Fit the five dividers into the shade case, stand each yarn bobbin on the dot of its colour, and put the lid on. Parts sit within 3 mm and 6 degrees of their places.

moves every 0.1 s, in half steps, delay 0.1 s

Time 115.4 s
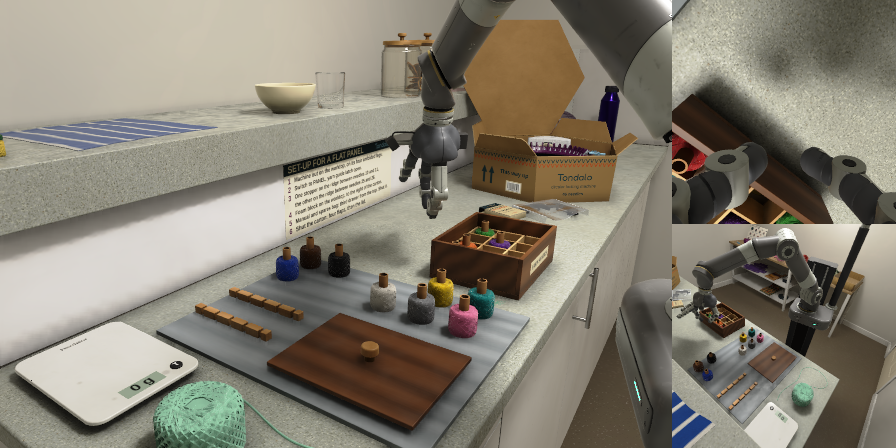C518 R544581518499599514490486598023t500476676i530624657m500522679r470625657e561471419

R400506464497504501500e455514481
R401506465497504501500
R400506464497504501500
R399506465497504501500
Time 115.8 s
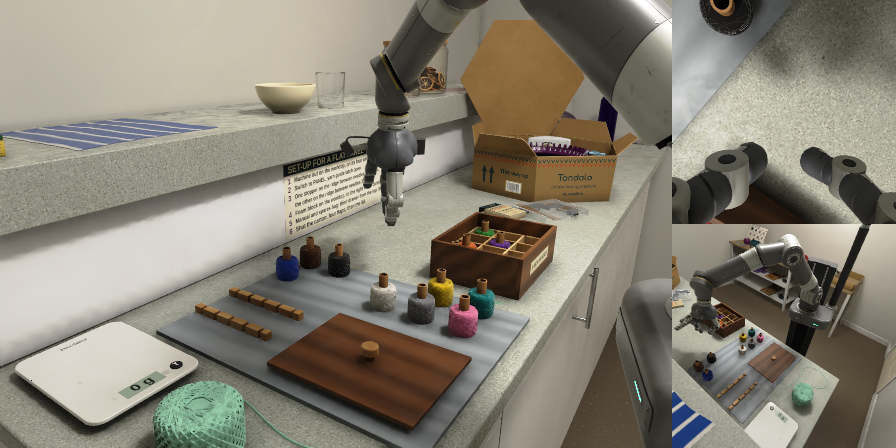C518 R522582510500599512494488599023t500476676i530624657m500522679r470625657e551474415

R399504465497504501500
R401506465497504501500
R401506465497504501500
R401506465497504501500
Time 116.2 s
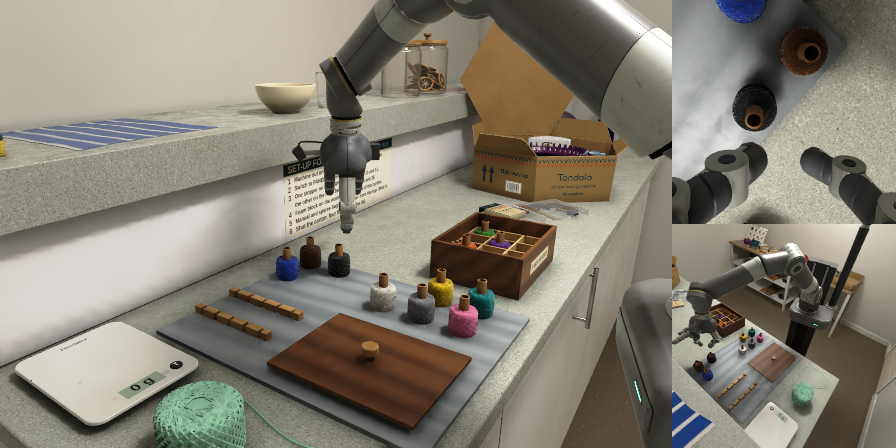C518 R499583502500599510497490599023t500476676i530625657m500522679r470625657e541480412

R403506466497504501500
R406504468499504502500
R422504473
R444504480499502502500
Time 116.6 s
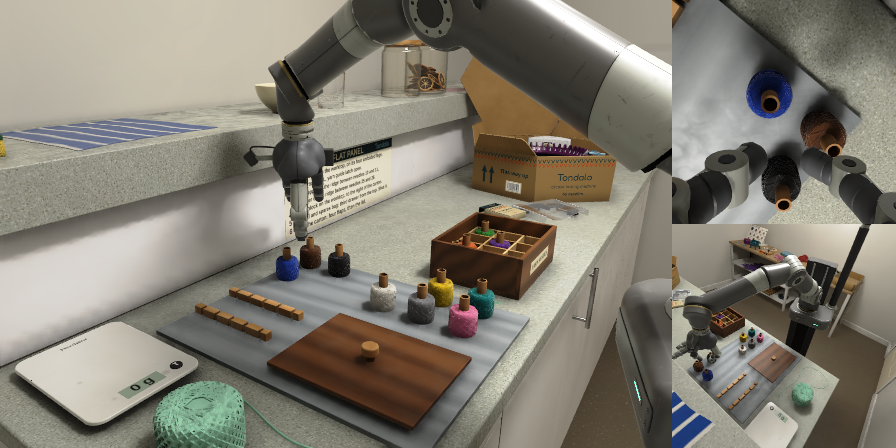C518 R478585495500600509500491600023t500476676i530625657m500522679r470625657e532489410

R470500490
hold
hold
hold
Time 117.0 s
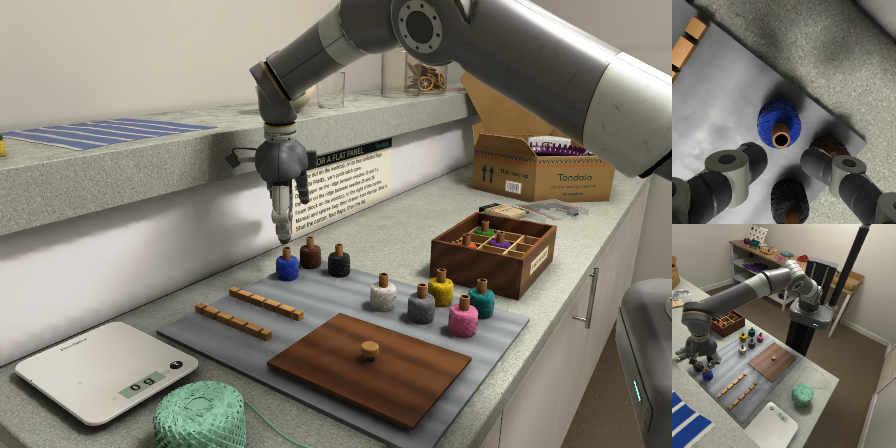C518 R472585493500600508501492600023t500476676i530625657m500522679r470625657e529493410

R500500500
hold
R500512500
R500536500
R500550500
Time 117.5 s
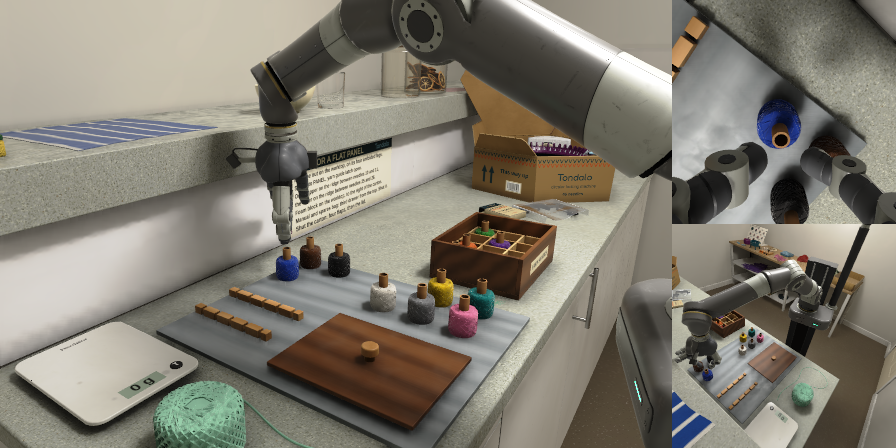C518 R472586493500600508501492600023t500476676i530625657m500522679r470625657e529493410

R500548500
R501532498
hold
R500502500
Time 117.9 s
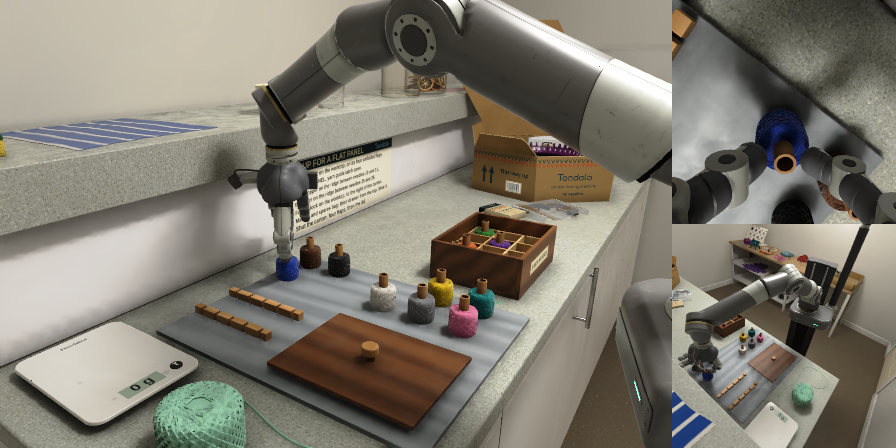C518 R472595493500600508501492600023t500476676i530625657m500522679r470625657e528496411

hold
Rt500506500m500494500
hold
Rt500506500m500493500
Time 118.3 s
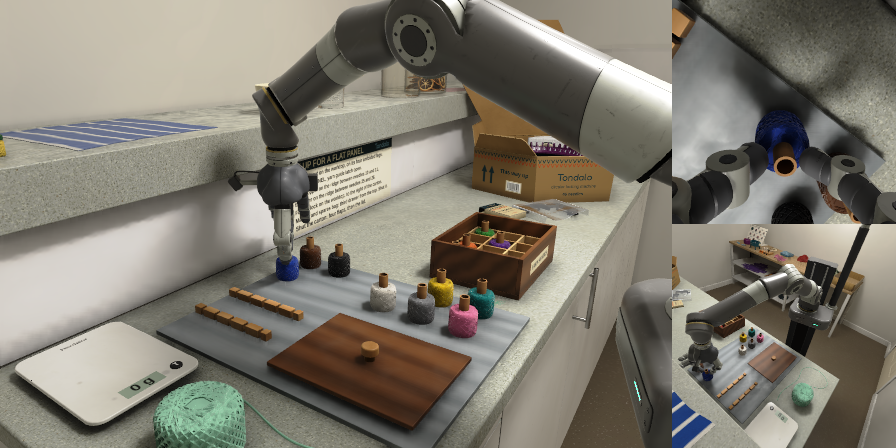C518 R472596493500600508501492600019t500478676i530625657m500520679r470625657e528496411

Rt500506499m500493499
Rt500502499m500496498
Rt500504498i500497503m500493497r500497502
R500488500i500494505r500495505
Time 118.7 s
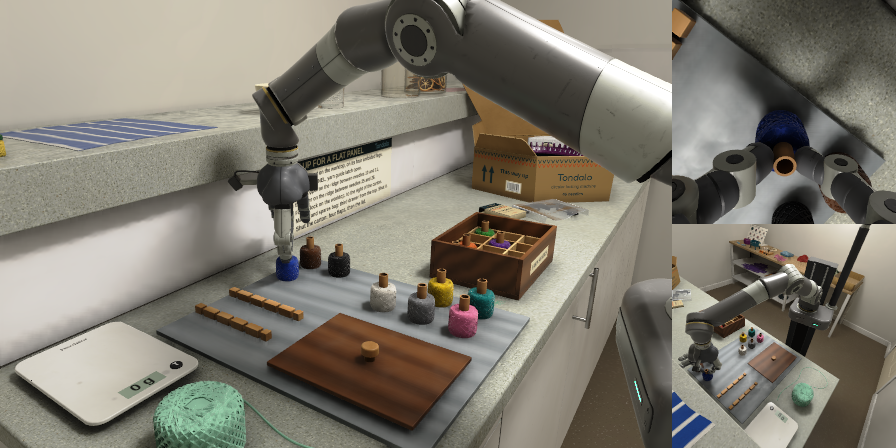C518 R472596493500600508501492600013t500481676i530624657m500517679r470625657e528496411

R500466500i500493506r500494505
R500438500i500494505r500492506
R500414500i500494505r500492506
R514410500498504499500
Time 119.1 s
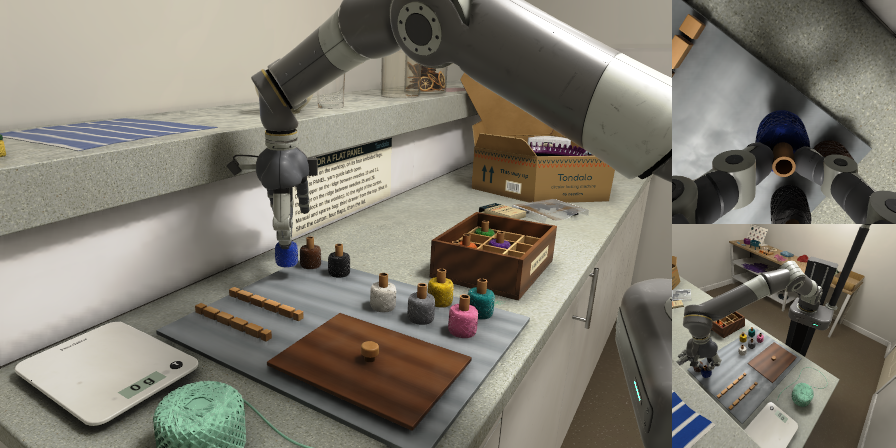C518 R472586493500600508501492600012t500481676i530617663m500516678r470616664e529493410

R538420503498510499500i500498501r500494504
R565446506500516500500
R588476507500520500500
R600496508498524499500
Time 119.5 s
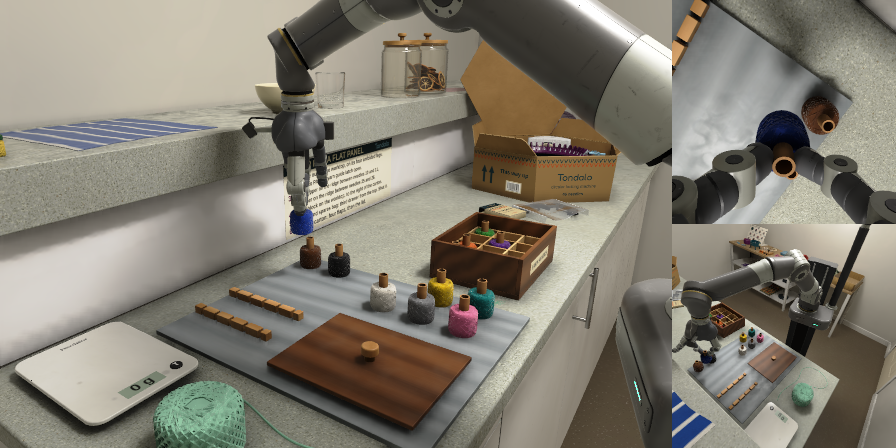C518 R483571494500600508510492599012t500481676i530611668m500516678r470610668e535484408

R602504509498526499500
R602504509499526497500r500498501
R600502508499524497500e525472487
R602502509500524500500e525474490
